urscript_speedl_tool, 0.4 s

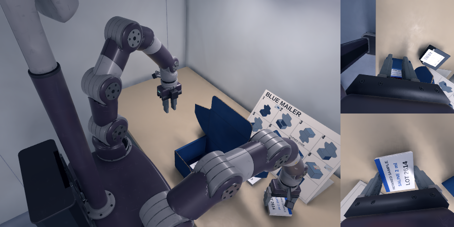R 405 924 512, 0 100 0, -100 0 8, 83. L -20 705 849, -1 100 -1, 85 1 52, 28. Base. Camera 951, -2 66 75, 100 3 0

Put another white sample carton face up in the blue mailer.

speedl(in_tool([0.134, -0.007, -0.108, 0.00, -0.01, 0.30]), a=5) # right
rq_move(37) # right
speedl(in_tool([-0.001, -0.001, 0.000, 0.00, 0.00, 0.00]), a=5) # left
rq_move(179) # left
set_base([0.000, 0.000, 0.000])
